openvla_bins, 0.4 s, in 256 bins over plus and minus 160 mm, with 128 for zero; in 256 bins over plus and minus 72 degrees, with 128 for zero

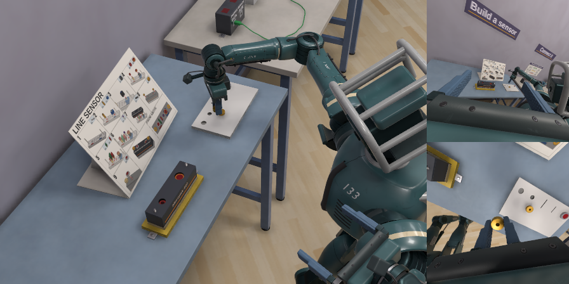R 13 -112 1807, 7 69 72, -27 -68 68, 25. L 207 168 1009, -64 -47 60, 72 -64 27, 110. Base. Camera 1388, -6 -69 -72

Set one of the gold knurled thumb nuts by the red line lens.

93 179 88 126 107 107 0 128 128 128 128 128 128 255 128 128 128
